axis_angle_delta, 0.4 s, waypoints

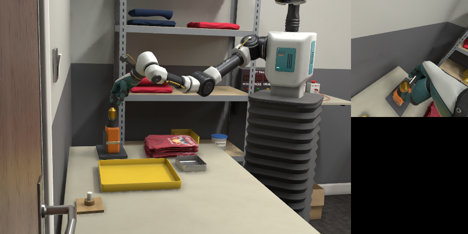R 554 -602 243, 35 -19 -92, -45 -89 1, 30, tips 15 16 125, 15 78 125, 6 44 74, -10 40 66, -22 39 60. Base. Camera 1970 397 539, -88 -44 -20, -46 89 4

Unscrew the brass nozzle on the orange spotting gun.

position: -0.2 -1.3 -0.5; rotation: -0.16 -0.31 -0.94 12.3; thumb: 0.0 0.0 0.0; index: 0.0 0.0 0.0; middle: 0.0 0.0 0.0; ring: 0.0 0.0 0.0; little: 0.0 0.0 0.0
base: 0.0 0.0 0.0
